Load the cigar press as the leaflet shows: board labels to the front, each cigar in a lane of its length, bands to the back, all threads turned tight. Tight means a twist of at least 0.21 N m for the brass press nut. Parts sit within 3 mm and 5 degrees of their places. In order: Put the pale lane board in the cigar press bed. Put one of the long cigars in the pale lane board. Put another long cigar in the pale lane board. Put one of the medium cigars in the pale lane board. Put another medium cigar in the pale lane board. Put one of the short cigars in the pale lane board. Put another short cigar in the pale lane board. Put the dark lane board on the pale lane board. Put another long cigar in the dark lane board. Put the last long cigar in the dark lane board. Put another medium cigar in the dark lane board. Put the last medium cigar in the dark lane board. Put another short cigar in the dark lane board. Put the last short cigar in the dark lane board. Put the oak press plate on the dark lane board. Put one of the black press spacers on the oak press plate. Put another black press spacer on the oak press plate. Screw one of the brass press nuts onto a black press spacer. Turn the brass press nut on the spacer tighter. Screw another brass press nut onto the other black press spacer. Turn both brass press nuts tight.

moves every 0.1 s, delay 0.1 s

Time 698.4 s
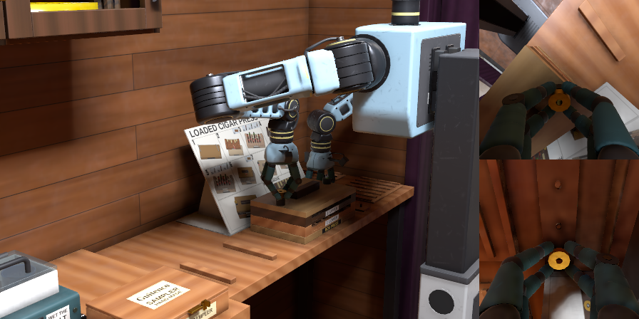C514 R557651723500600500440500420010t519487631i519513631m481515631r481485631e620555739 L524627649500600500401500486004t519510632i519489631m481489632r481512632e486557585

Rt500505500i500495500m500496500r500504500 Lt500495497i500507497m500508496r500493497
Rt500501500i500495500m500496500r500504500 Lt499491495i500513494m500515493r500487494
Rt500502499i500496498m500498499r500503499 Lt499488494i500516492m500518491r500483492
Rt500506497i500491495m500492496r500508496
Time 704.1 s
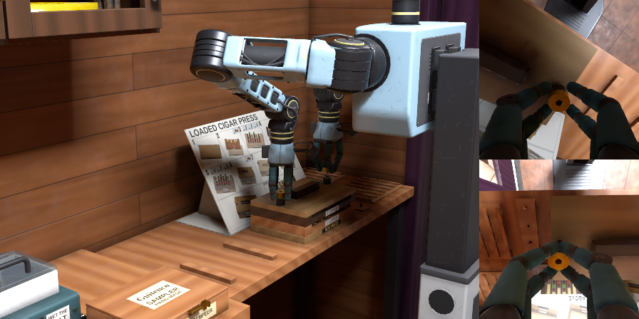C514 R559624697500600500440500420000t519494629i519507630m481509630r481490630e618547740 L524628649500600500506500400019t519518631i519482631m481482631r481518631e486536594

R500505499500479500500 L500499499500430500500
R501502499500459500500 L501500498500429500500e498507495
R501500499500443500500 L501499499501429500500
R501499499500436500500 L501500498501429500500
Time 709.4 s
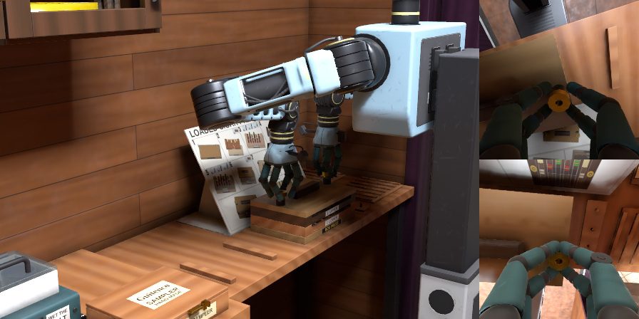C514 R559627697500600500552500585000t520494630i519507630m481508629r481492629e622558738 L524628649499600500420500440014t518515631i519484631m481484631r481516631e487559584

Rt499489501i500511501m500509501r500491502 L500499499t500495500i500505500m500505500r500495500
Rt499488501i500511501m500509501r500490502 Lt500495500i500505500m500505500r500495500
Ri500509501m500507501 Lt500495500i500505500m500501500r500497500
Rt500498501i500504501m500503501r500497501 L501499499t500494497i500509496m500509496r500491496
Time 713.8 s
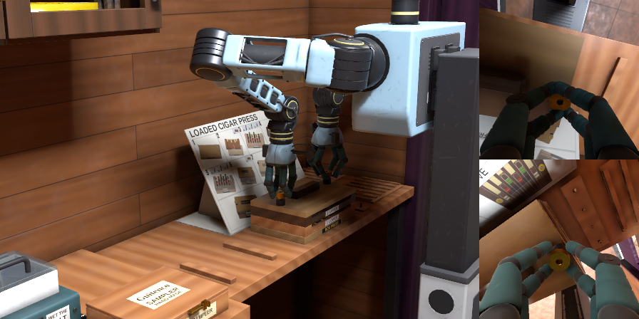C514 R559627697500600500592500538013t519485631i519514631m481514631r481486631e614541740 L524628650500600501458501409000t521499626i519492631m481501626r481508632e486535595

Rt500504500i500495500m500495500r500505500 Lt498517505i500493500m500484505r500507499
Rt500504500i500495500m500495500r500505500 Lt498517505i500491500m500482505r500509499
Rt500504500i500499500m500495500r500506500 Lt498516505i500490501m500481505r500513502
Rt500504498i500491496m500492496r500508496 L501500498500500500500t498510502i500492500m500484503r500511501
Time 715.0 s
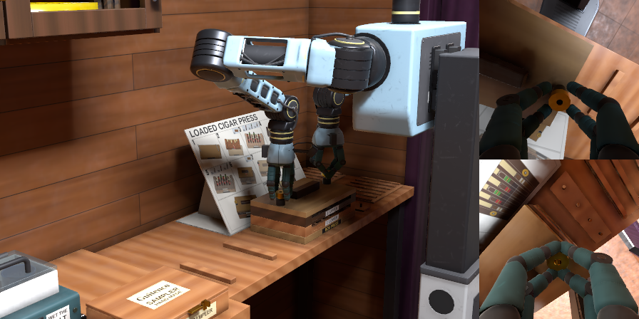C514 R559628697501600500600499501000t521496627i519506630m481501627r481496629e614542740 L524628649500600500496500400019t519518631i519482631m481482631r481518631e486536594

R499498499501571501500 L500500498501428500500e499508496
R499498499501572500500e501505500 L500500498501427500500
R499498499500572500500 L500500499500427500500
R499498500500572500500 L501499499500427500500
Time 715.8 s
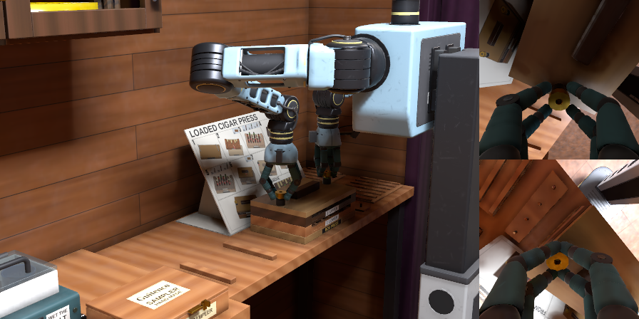C514 R559628696500600500495500400000t521496627i519506630m481501627r481495629e616548740 L524628649500600500600500505019t519518631i519482631m481482631r481518631e485542591

R501498500500571500500 L501499499500427500500
R502498500500571500500 L501500499500427500500
R502498499500571500500e502505499 L501500499500428500500
R502498499500571500500 L501500499500428500500
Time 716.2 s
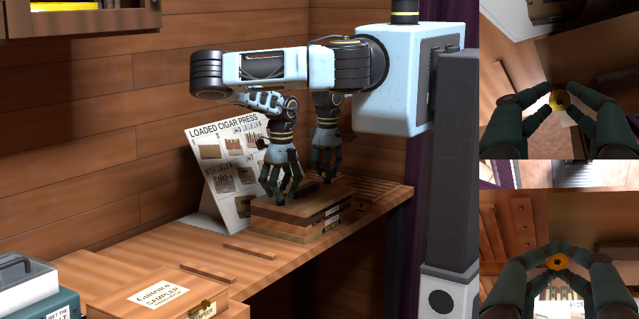C514 R558628697500600500425500434000t521496627i519506630m481501627r481495629e618550739 L524628649500600500564500577019t519518631i519482631m481482631r481518631e485545589

R502498498500571500500 L502499499500428500500
R503498498500572500500 L502499498500427500500e501510497
R503498498500572500500 L502499498500427501500
R503498497500571500500 L501500498500427501500
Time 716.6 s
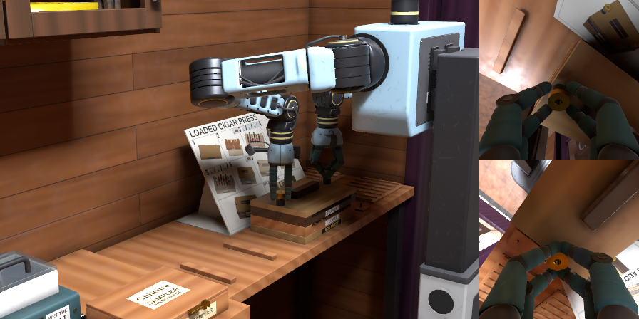C514 R558628697500600500401500510000t521496627i519506630m481501627r481495629e619552739 L524627650500600500486500599019t519518631i519482631m481482631r481518631e485549588

R502497497500571500500e502506499 L501500498500428500500
R502497496500571500500 L501500498501428500500
R502497496500571500500 L501499498501428500500e501510495
R501497496500571500500 L501499498501427500500
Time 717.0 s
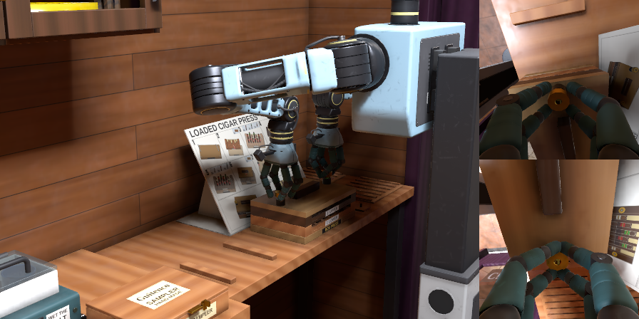C514 R559628697501600500439500579000t521496627i519506630m481501627r481495629e620555739 L524628650500600500418500557019t519518631i519482631m481482631r481518631e486553586

R501497496501571501500 L500499498500427500500
R501497496501571501500e501506498 L500500497500427500500
R500497496501571501500e501505499 L500500497500428500500
R500497496500567501500 L500500498501432500500
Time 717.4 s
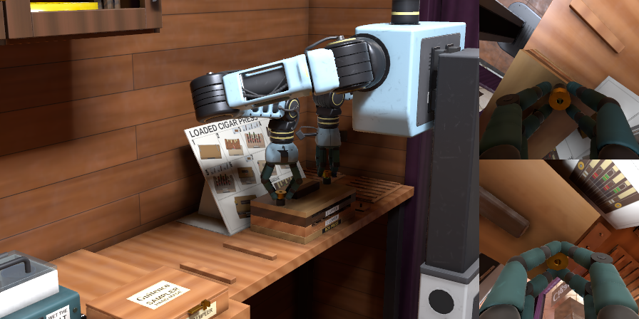C514 R559628697501600501515499599000t521496627i519506630m481501627r481495629e621557738 L524627650500600500403500478019t519518631i519482631m481482631r481518631e486557584

R499497496500549501500 L500500498501451500500
L500500498501473500500
R499497497500510500500
hold
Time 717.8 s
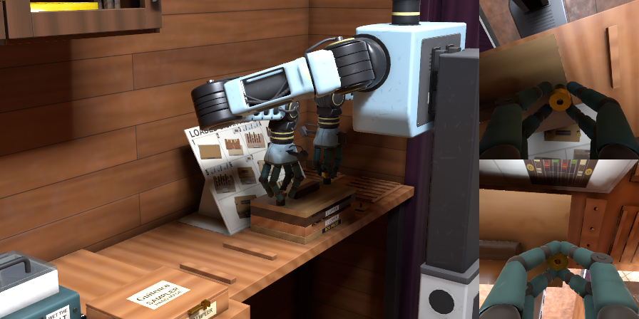C514 R559628697500600500555499583000t521496627i519506630m481501627r481495629e621558738 L524628650499600500421500439019t519518631i519482631m481482631r481518631e487560583

hold
L500499498500500500500
hold
Rt499517489i500466473m500473478r500532474 Lt500494500i500505500m500505500r500495500
Rt499506497i500481488m500488492r500517489 L500500498
Rt499492503i500502499m500508502r500496499 L500501498t500494500i500505500m500505500r500495500
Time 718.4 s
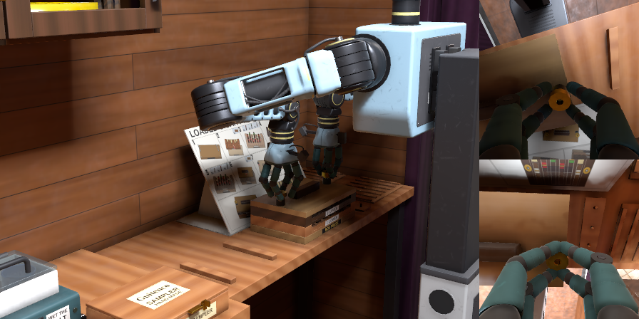C514 R559628697501600500556499583000t521496627i519507630m481501627r481495629e621558738 L524627650500600500421500438014t519515631i519484631m481484631r481516631e487560583

R499498497t499486504i500511501m500516504r500487502 Lt500494500i500505500m500505500r500495500
R499498497t498485504i500511501m500518504r500484503 Lt500494500i500505500m500505500r500495500
Rt498487503i500510501m500518504r500484503 Lt500500499i500505500m500503500r500501500
Rt498496501m500510502r500492501 Lt500498499i500502499m500503499r500498499
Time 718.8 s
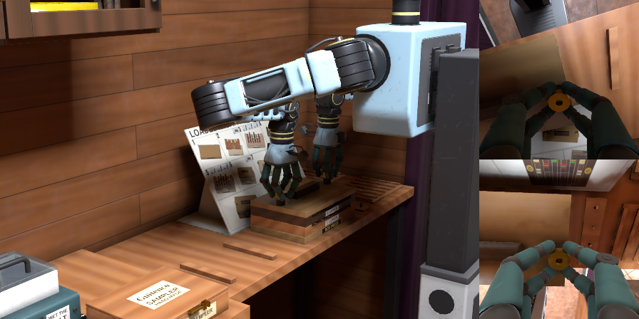C514 R559628696500600500556499583018t520482631i519516631m481515630r481484631e621558738 L524628649500600500421500439003t519509632i519489631m481488632r481511631e487560583

Rt499501500i500501500m500501500r500499500 Lt500487494i500518491m500520490r500482491
Ri500498500m500497500r500502500 Lt500477487i500531479m500533478r500467479
Rr500503500 Lm500531480r500469481
R500499499500487500500t500501500m500498500 L500499499500512500500i500528481e499494503
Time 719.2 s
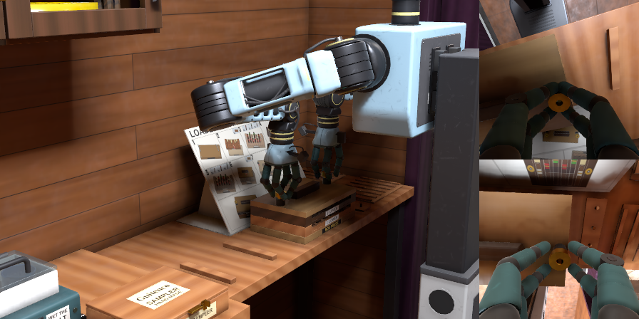C514 R559628697500600500556500583021t518481631i519519631m481519631r481481631e621558738 L524628650500600500421500439000t520504629i519493630m481494630r481506629e487560584

R500499498500466500500 L500498498500534500500t498481488i500531478m500530478r500470479
R501499498500445500500 L500498498500555500500t498479486i500534474m500533474r500467475
R501499498500433500500 L500498498500567500500t498476483i500537469m500536470r500464471
R500499499500429500500e495491502 L500498498500572500500
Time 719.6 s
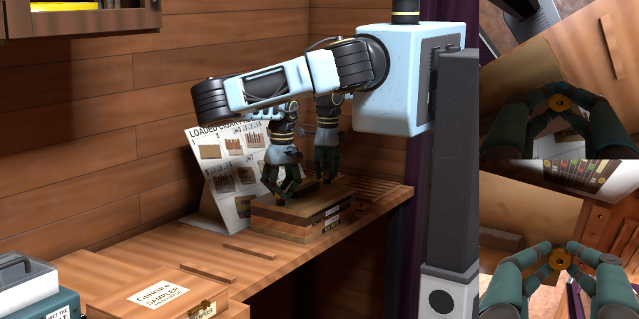C514 R559628697501600500519500598019t518482631i519518631m481518632r481482631e621557738 L524628650500600500404500473000t520503628i519493630m481495629r481506629e486557585

R500499499500428500500 L500498498500573500500t498477484
R500499499500428500500 L499498498500573501500i500537470e497483506
R500499499500428500500 L499498499500573501500
R501500498500428499500 L499498499500573501500
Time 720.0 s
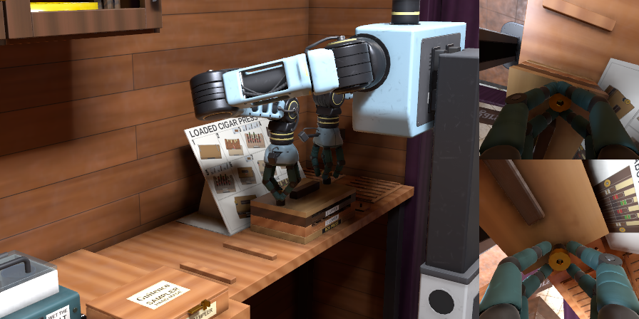C514 R559628697500600500441500581019t518482631i519518631m481518631r481483631e620554739 L524628649500600500415500553000t520503628i519493630m481495629r481505629e486553586

R500499499500428499500e495491502 L500498499500573500500
R500500499500428499500 L500498499500573500500
R500499499500428500500 L500498499500573500500
R501500499499428500500 L500498500500572500500
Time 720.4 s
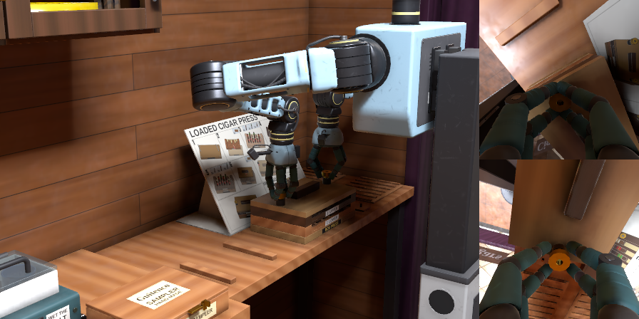C514 R559628697500600501401500512019t518482631i519518631m481518631r481483631e618552739 L524628649500600500482500598000t520503628i519493630m481495629r481505629e485549588

R501499499500427499500 L500498500500572500500e499486505
R501499499500428499500e493491501 L500498500500572500500
R500499499500428500500 L501498500501573500500
R501500499500428500500 L501498500500573500500
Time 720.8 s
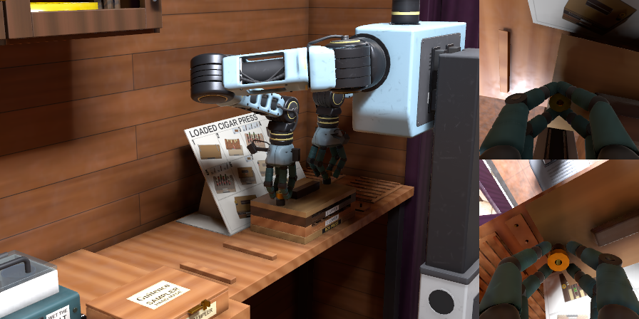C514 R559627696500600501424501435019t518482631i519518631m481518631r481483631e617549740 L524628649500600500560500580000t520503628i519493630m481495629r481505629e485545590

R501500499500428500500 L501497500500573500500
R502500499500428499500 L502497500500573500500
R501499499500428499500e494491501 L502498499500573500500e500487505
R501499500500428499500 L502498499500573500500
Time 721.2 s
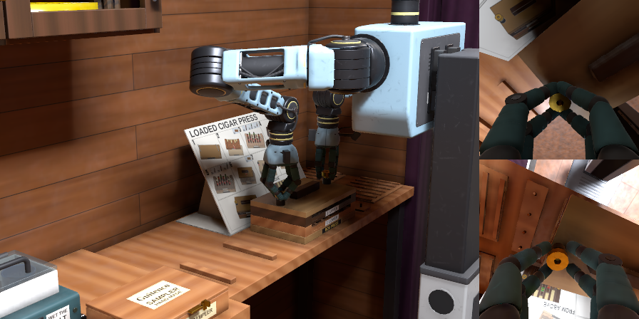C514 R559628696500600500496500400019t518482631i519518631m481518631r481483631e616547740 L524628649500600500600500510000t520503628i519493630m481495629r481505629e485542591

R501499500500427500500 L502497499500572500500
R502499499500427500500 L502497499500572500500
R502499498500428500500e494491500 L502497499500573500500
R502499498500428500500 L502497498500573500500
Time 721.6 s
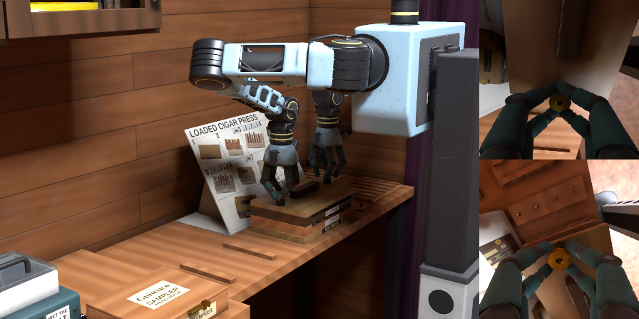C514 R559628697500600500571500430019t518482631i519518631m481518631r481483631e615545740 L524628650500600500574501433000t520503628i519493630m481495629r481505629e486538593

R501499499500428500500 L502497498499573500500
R501499499500428500500 L502497498499572500500
R501499499500428500500e495492500 L501497498499572500500
R501499498500440500500 L501497498500560500500
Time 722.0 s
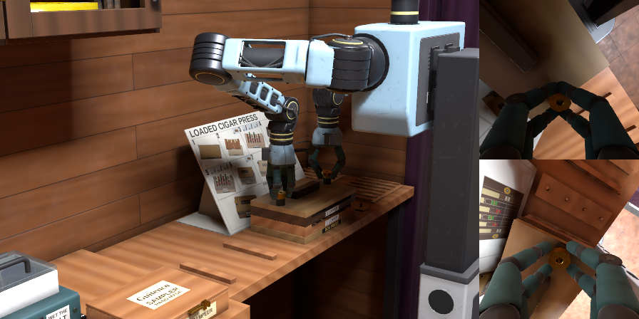C514 R559628697500600500600500504019t518482631i519518631m481518631r481483631e614542740 L524628650500600500501500400000t520503628i519493630m481495629r481505629e486536594

R501499498500462500500 L501497497500539500500
hold
hold
hold
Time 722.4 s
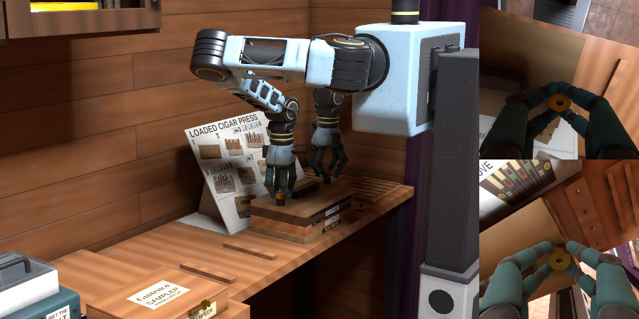C514 R559628697500600500589500546019t518482631i519518631m481518631r481483631e613541740 L524628650500600500458500409000t520503628i519493630m481495629r481505629e486535595

hold
Rt500506500i500495500m500494500r500505500 Lm500535471r500466472
R501500498 Lt499485490i500528480m500526481r500474482
Rt500506500i500495500m500494500r500505500 Lt499501499i500508495m500506496r500494496
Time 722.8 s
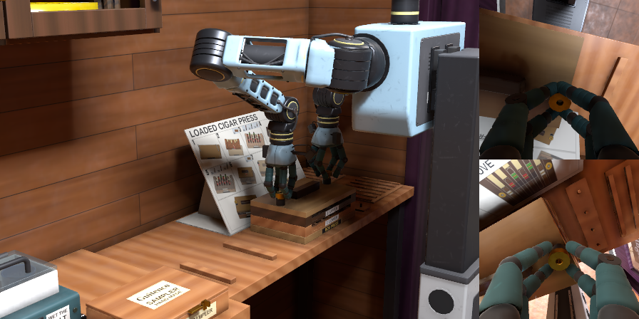C514 R559628697500600500589500546012t518486631i519515631m481514632r481486631e613541740 L524628650500600500457500409000t520503628i519493630m481495629r481506629e486535595

Rt500506500i500495500m500494500r500505500 L501498497t499513503i500492501m500490502r500510502
Rt500501500i500495500m500494500r500505500 Lt499514503i500489501m500488502r500512502
Ri500495500m500499499r500505500 Lt499514503i500489502m500487502r500513503
Ri500494500r500506500 L501499498t499508501i500492501m500491501r500511502
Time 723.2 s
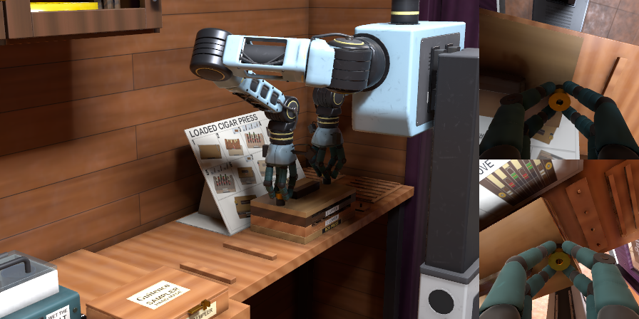C514 R559628697500600500589500546007t518488632i519511632m481511632r481490632e613541740 L524628649500600500458500409016t519516631i519484631m481484631r481516631e486535595

Rt500500499i500493499r500506499 Lt499502500i500498500m500497500r500504500
Rt500507497i500490496m500490497r500509496 Lt499499500m500501500r500499500
R500500498t500519491i500474485m500474486r500525485
Rt500527484i500462471m500463473r500537471 Li500501500r500498500
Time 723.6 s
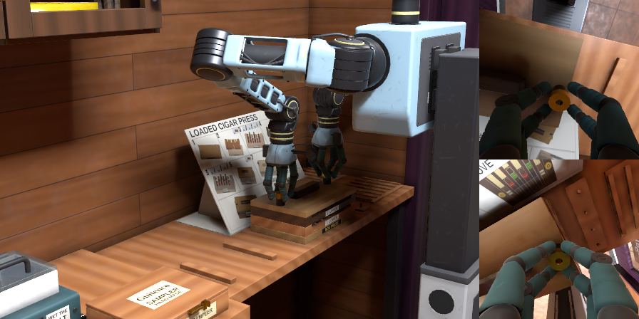C514 R559628697500600500589499546001t519491630i519509632m481507630r481493631e613541740 L524628649500600500458500409020t518518631i519481631m481482631r481519631e486535595

Rt500521488i500467477m500469479r500532477
R500499498500503500500t499520487i500465473m500467475r500534473 L500499498500496500500
R500498498500522500500t498522486i500463470m500465472r500537470 L500499498500477500500e500500500
R499498498501545500500i500463468m500464470r500539467 L500500498500455500500
